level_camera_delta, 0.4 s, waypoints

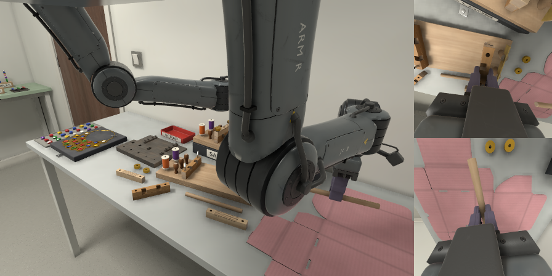R 332 379 488, 0 100 0, 42 0 91, 13. L 119 386 666, 0 100 0, 91 0 -42, 17. Base. Camera 503, 0 42 91, 100 -1 0

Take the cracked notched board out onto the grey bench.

R500500500500500500487 L348495546500500500483 B500500500
